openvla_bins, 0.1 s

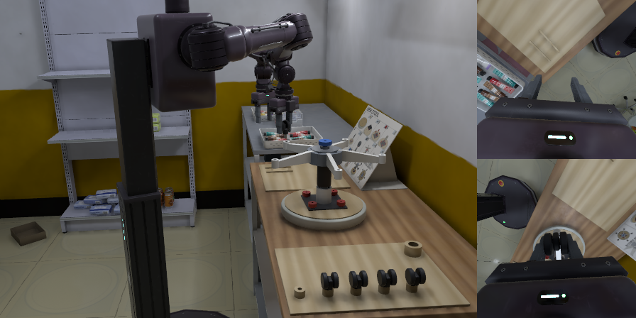R 171 -111 1715, 3 95 30, 77 -21 60, 37. L 113 -176 2011, 3 95 30, -73 23 -65, 59. Base. Camera 693, -3 -95 -30

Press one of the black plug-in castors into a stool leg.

129 130 128 128 128 128 63 128 128 128 128 128 128 137 128 128 128
